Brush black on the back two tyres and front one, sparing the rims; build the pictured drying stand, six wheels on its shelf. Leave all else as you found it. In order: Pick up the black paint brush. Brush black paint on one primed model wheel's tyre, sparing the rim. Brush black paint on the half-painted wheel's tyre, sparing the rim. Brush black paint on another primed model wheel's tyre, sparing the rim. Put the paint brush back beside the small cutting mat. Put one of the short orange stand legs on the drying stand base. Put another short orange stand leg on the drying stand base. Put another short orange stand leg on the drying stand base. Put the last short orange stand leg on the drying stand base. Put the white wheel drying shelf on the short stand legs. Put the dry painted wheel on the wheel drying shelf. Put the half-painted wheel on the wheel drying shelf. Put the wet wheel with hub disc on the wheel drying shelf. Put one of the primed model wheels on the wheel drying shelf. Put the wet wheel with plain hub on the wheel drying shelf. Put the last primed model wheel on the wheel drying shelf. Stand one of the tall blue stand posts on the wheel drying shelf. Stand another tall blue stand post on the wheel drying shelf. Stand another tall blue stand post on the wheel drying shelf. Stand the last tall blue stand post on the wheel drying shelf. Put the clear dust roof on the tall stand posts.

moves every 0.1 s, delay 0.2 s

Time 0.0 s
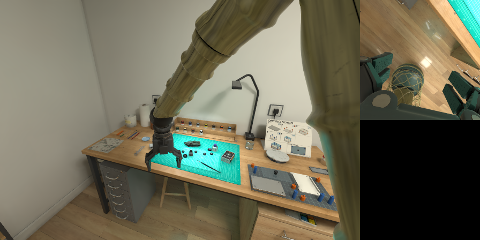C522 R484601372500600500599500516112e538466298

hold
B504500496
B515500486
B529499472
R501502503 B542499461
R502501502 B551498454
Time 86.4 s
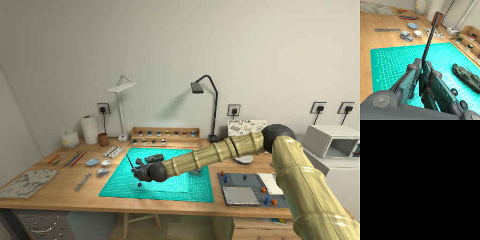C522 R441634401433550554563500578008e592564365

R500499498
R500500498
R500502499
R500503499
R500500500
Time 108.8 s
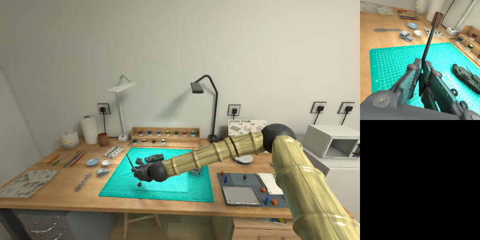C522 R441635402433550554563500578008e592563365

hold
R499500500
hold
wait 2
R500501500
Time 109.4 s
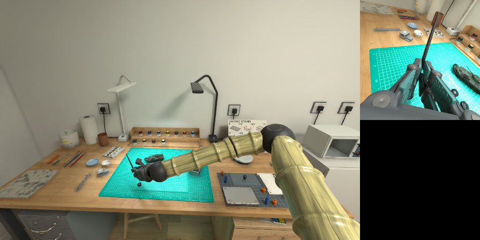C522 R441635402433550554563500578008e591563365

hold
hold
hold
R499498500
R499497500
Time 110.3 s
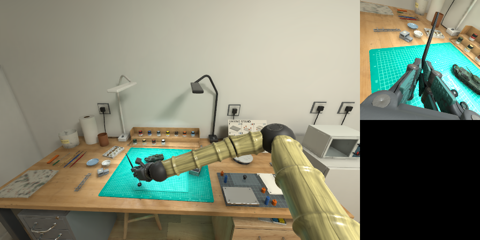C522 R441634402433550554563500578008e591563365

R495495501496500495500
R490491503491500489500
R487494503489500486500
R487501502489500486500
R489504504489501486500
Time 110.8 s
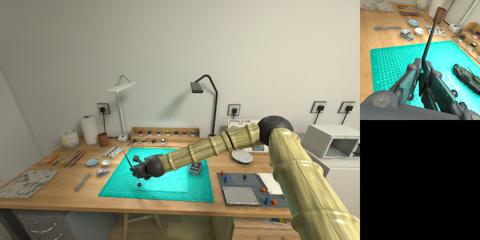C522 R438633402436558551562500578008e584551364

R489505504489501486500e447457488
R487506502489500486500e458480494
R488508502489500486500e462493498
R488509502489500486500e465504501
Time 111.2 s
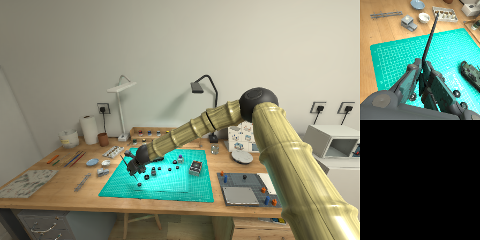C522 R434634404449575541562500578008e562528359

R486508501488500486500
R486509500488500485500
R487509501488500486500
R486509501489500486500
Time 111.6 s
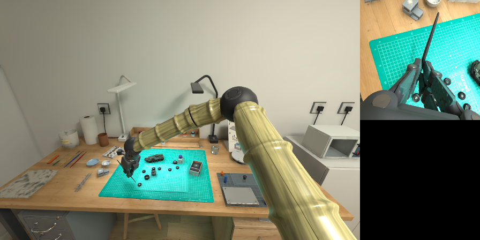C522 R428638405466590527562500578007e547530360

R486509502489500486500
R488512501490500487500
R490515501492500490500
R494511501496500494500
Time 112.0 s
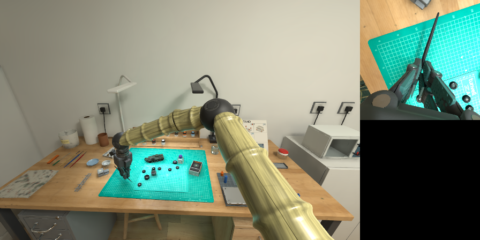C522 R422643406490599508562500578007e531540362

R498504500
hold
hold
R500506500e499505502
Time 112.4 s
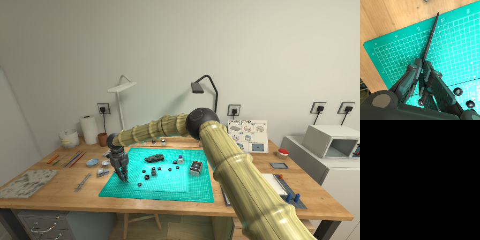C522 R419647406500600500562500578007e521547361

R500511500e499509503
R500511500
R500506500
R500503499
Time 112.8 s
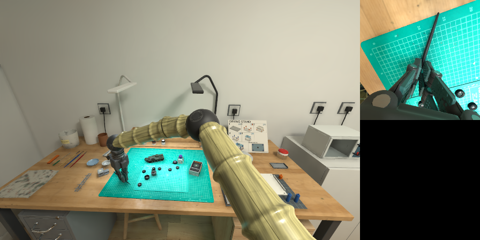C522 R419649406500600500562500578007e521549362

hold
hold
R500500500500500499506
hold
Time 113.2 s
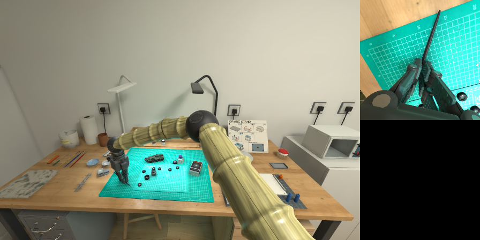C522 R419652406500600500562500578007e521549362

hold
hold
R500500500
R500501500
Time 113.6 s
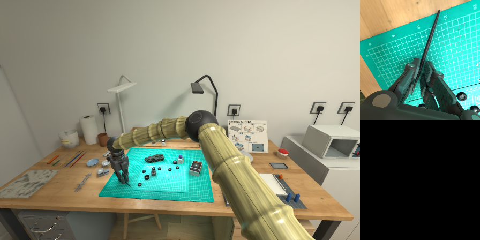C522 R419652406500600500562499578013e521549362

hold
R500501500
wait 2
R500501500500500500487
hold
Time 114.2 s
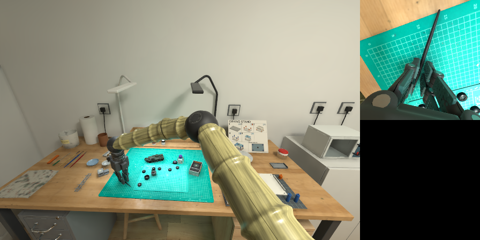C522 R419652406500600500562499578013e521550362

hold
hold
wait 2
R502492499502500503500
R505483499504500506500
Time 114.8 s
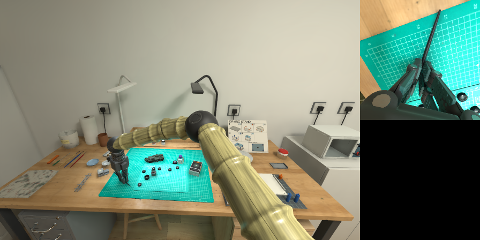C522 R419652406500600500562500578007e521550362

R510478500507501509500e531476500
R512480499509501512500e538475500
R513483499510500513500e539474498
R513484498510500513500
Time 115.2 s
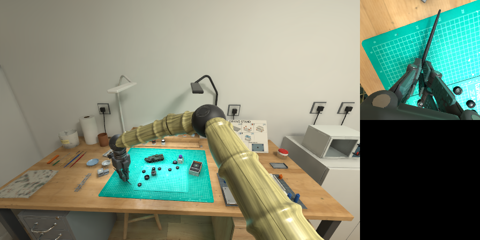C522 R421646406492599507563499578007e528543362

R513486498510500513500
R513488498510500513500
R513489498511500513500e524475490
R513489498511500513500e520475489
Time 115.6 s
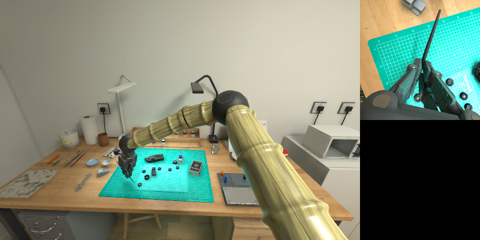C522 R427639405473593523563500578007e544530360

R512491498510500512500e516480490
R511493498509499511500e525497499
R511495497508499511500e543523511
R511495497509500512500e555543517
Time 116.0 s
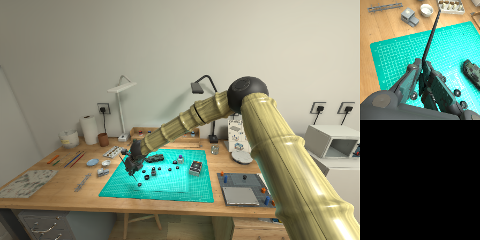C522 R432634404455581537563500578007e553520355

R512496498510500513500e558553516
R511496498511500513500e556561514
R510499498510500512500e549561510
R509504499509500511500e539558507
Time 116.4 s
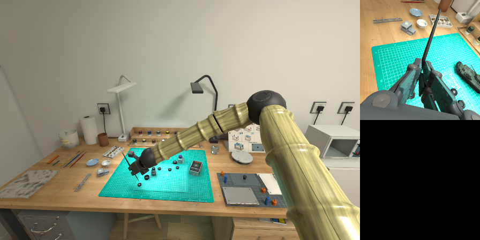C522 R437632403444569545562500578007e574534361

R507506500506500508500
hold
R500501500501500501500
hold
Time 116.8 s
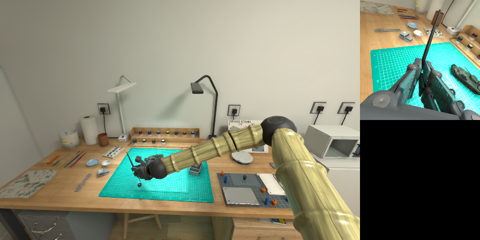C522 R441633402433551554562500578007e590557364

hold
R500503500
R499505500
R499505500
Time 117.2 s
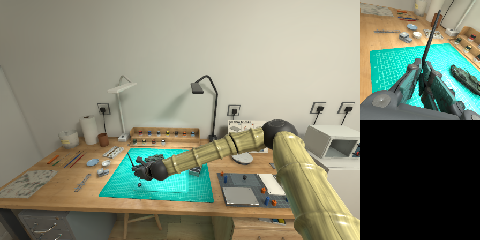C522 R442633402432550554562500578007e591559364

hold
hold
R500500500
hold
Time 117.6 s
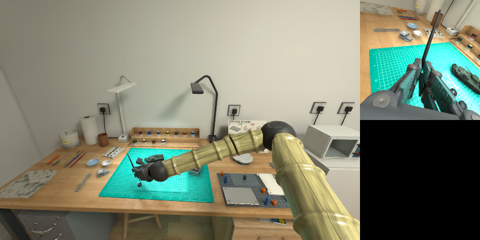C522 R442635402432550554562500578007e591560364

hold
R500500500
hold
R500499500
R500497500
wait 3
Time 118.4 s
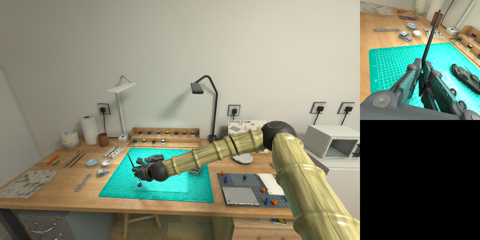C522 R442634402432550554562500578007e591560364

R499500500
R499501500
R499503500
R499503500
R500500500
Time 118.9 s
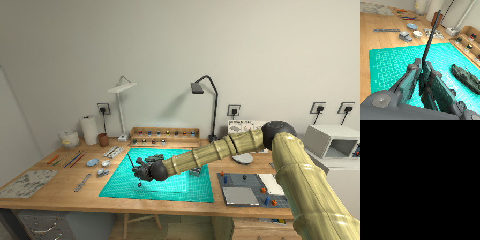C522 R442634402432550554562500578007e591560364

R500497500
hold
hold
hold
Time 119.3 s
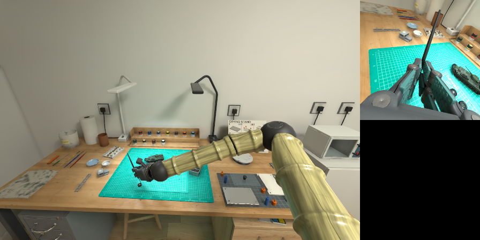C522 R442635402432550554562500578007e591560364

R506493509
R515487520
R524484531
R528485537e517477489
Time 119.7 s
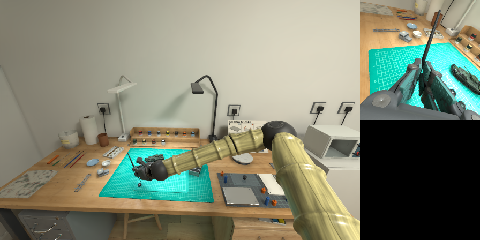C522 R443633404432550554563500578007e592559364

R524489533e512481491
R517493524
R509497513
R503499503
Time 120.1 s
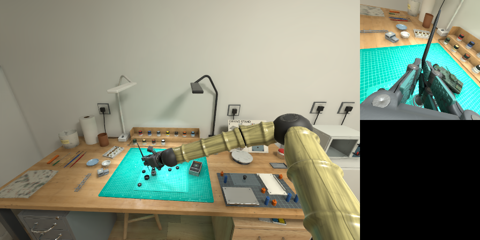C522 R453627418432550554562500578007e598551360

hold
hold
R499507500
R500513500
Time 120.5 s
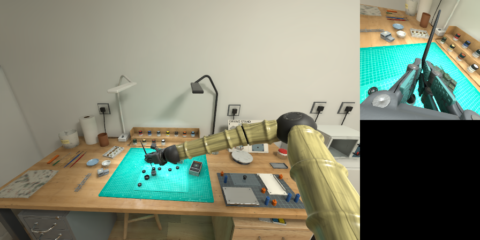C522 R456626421432550554562500578007e600550359

R501514498
R503511497e508517501
R504510496e508520501
R504509496e509517500
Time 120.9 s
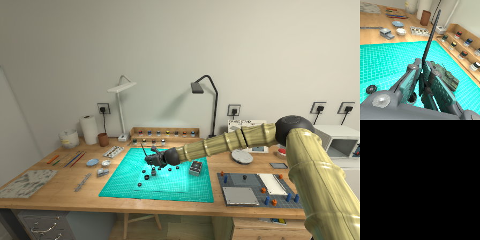C522 R456631421432550554562500578007e600554360

Re505511500
R500501499
hold
R499499500
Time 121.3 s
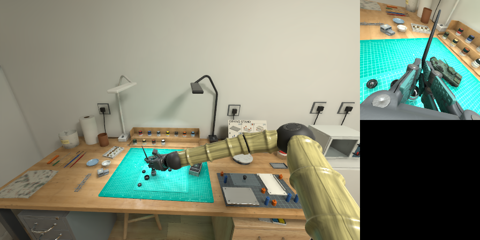C522 R457634420433550554563500578007e603561360

R496491503
R493483505
R488481505
R483484504
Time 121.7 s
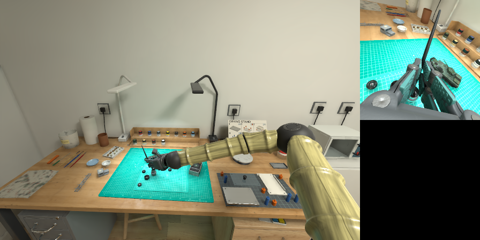C522 R457633420432550554562500578007e603560360

R471498507
R460512508e462510514
R464518507
R477515504
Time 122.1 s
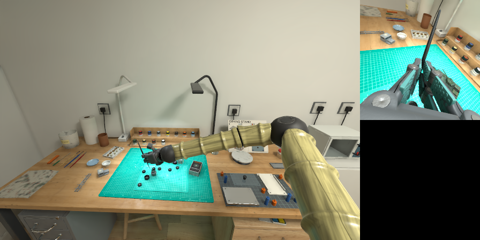C522 R448627423432550554562500578007e594555362

R491508502
hold
hold
hold
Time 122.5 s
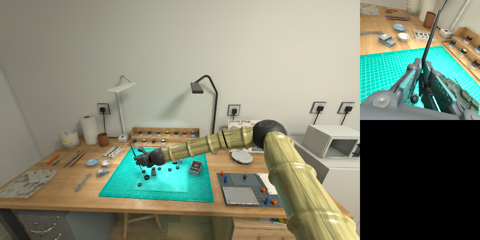C522 R437634425433550554563500578007e584560366

hold
R500501500
R500502501
R500503501
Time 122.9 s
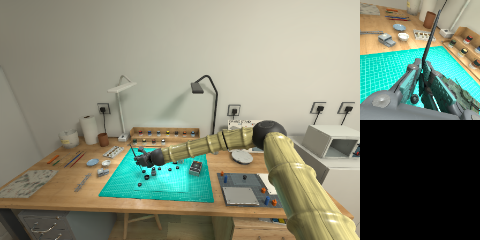C522 R437634425432550554562500578007e584561366

R499503500
R499500499
R500497500
hold
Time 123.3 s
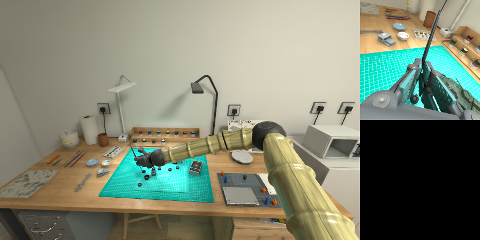C522 R437635426432550554562500578007e584562366

hold
hold
R500500498
hold
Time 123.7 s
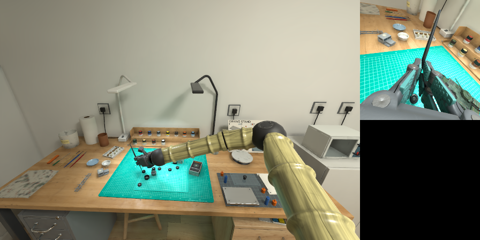C522 R437634426432550554562500578007e584561366

R500502499
R500503499
R500500500
R500497500
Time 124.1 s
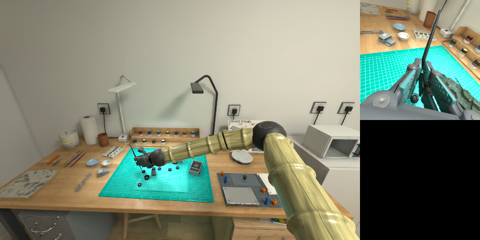C522 R438635425432550554562500578007e584561366

hold
hold
hold
hold
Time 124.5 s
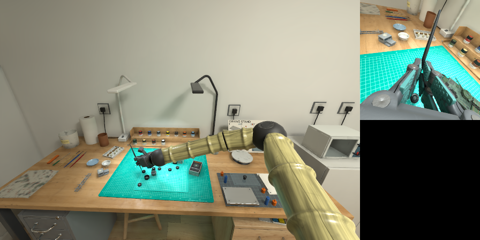C522 R438634425432550554562500578007e584561366

R501500499
R501502499
R501503500
R500500500
R500497500
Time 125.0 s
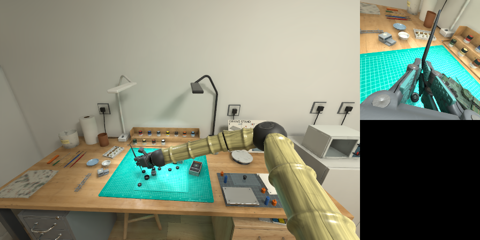C522 R438635425432550554562500578007e585562366

hold
hold
hold
R501499499
R502500499
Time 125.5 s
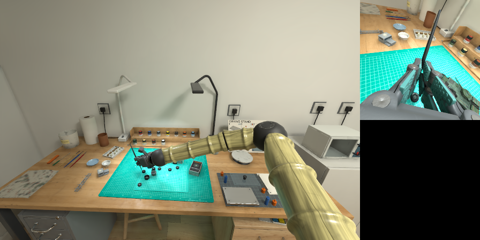C522 R438634425432550554562500578007e585561366

R501502500
R500503500
R499500500
R500497500
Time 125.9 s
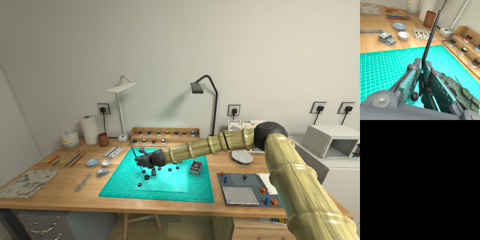C522 R439635425432550554563500578007e585562366

hold
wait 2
R501500499
hold
R501502499
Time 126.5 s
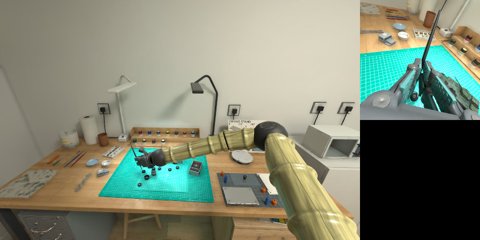C522 R439634425432550554562500578007e585561366

R500503500
R500500500
R500497500
hold
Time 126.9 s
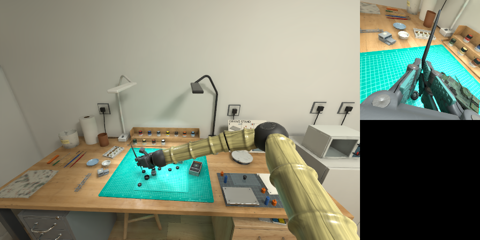C522 R439635425432550554562500578007e586562366

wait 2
R500500500
R501500500
R501502500
R500503500
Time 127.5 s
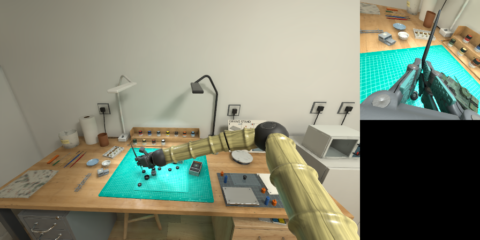C522 R439634425432550554562500578007e586561366

R500500500
R500497500
hold
hold
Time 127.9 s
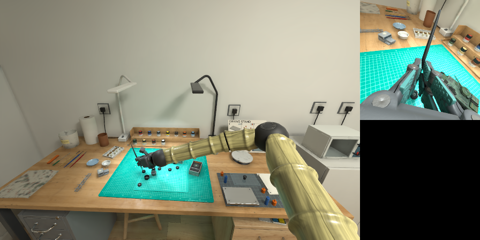C522 R439635425432550554563500578007e586562366

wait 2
R501500500
R502502500
R501503500
R500500500
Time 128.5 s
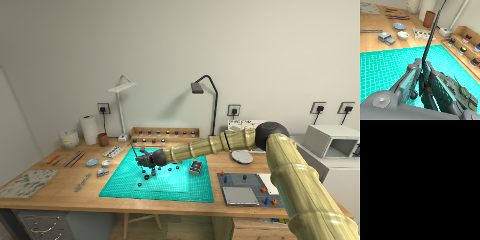C522 R440634425432550554563500578007e586562366

R499498500e497496500
R499498499e497496500
hold
hold
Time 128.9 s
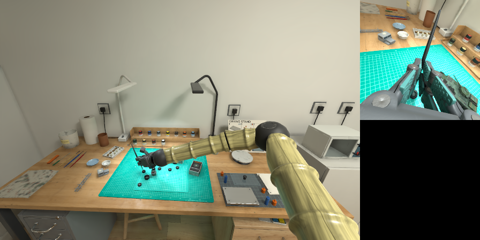C522 R440634425432550554562500578007e586561366

hold
R501499501
R502500501
R501502501
R500503500
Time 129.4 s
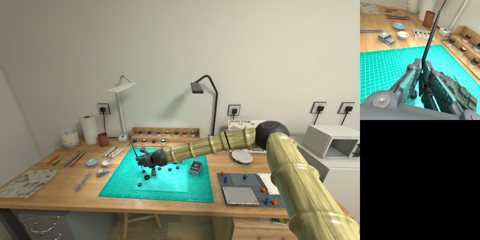C522 R440634425432550554563500578007e586561365

R500500500
R500497500
hold
hold
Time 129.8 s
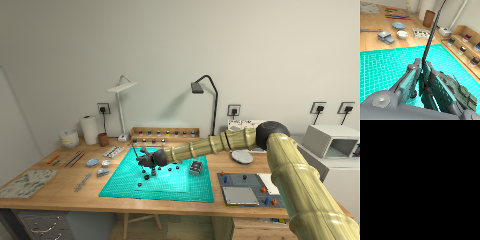C522 R441634425432550554562500578007e587561366

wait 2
R501500500
R501502500
R501503500
R500500500
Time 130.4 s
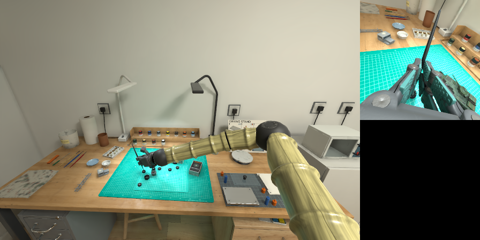C522 R441634425432550554563500578007e587561365

R500497500
hold
hold
hold
